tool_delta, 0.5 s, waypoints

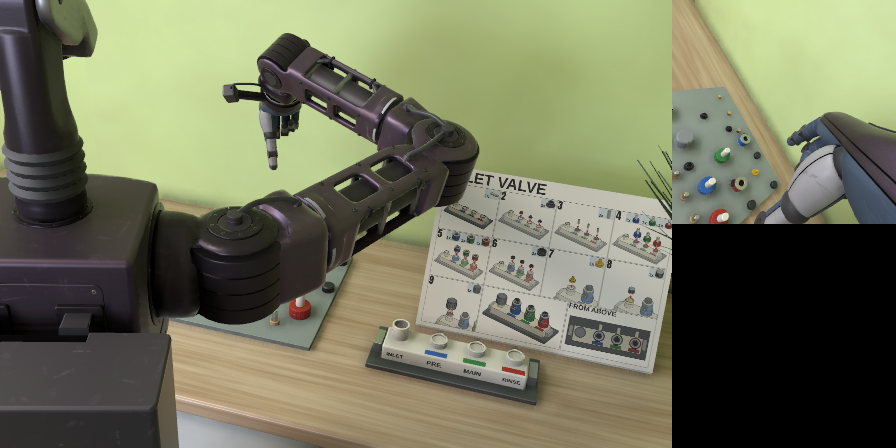R -79 519 1102, 0 100 0, -15 0 99, 61, tips 13 -11 103, 13 89 104, 5 37 63, -8 34 56, -18 33 50. Base. Camera 877, 2 51 86, 100 -5 0

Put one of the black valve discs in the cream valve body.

R501500500500500500499t500500500i501500500m500500500r500500500l500500500 B507432637
